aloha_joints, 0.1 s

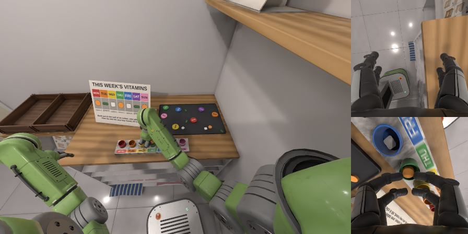R joints -32 9 36 75 127 143 16, 493 76 52, 11 13 -98, -78 63 0, 18, tips 18 -19 131, 18 15 131, -18 11 129, -18 -11 130. L joints 40 -24 80 66 117 140 -115, 383 503 113, 8 27 -96, 96 -29 0, 126, tips 18 74 147, 18 -74 147, -18 -74 147, -18 74 147. Torso joints 712. Base. Camera 109 -13 695, 64 -13 -76, -19 -98 0
[0.702, -0.416, 1.397, 1.160, 2.044, 2.438, -2.001, 1.00, 0.018, 0.074, 0.147, 0.018, -0.074, 0.147, -0.018, -0.074, 0.147, -0.018, 0.074, 0.147, -0.557, 0.155, 0.628, 1.315, 2.216, 2.500, 0.279, 0.15, 0.018, -0.019, 0.131, 0.018, 0.015, 0.131, -0.018, 0.011, 0.129, -0.018, -0.011, 0.130, 0.712, 0.000, 0.000, 0.000]

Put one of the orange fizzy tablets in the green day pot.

[0.702, -0.416, 1.397, 1.160, 2.044, 2.438, -2.001, 1.00, 0.018, 0.074, 0.147, 0.018, -0.074, 0.147, -0.018, -0.074, 0.147, -0.018, 0.074, 0.147, -0.557, 0.155, 0.628, 1.315, 2.216, 2.500, 0.279, 0.14, 0.018, -0.019, 0.131, 0.018, 0.015, 0.131, -0.018, 0.011, 0.129, -0.018, -0.011, 0.130, 0.712, 0.000, 0.000, 0.000]
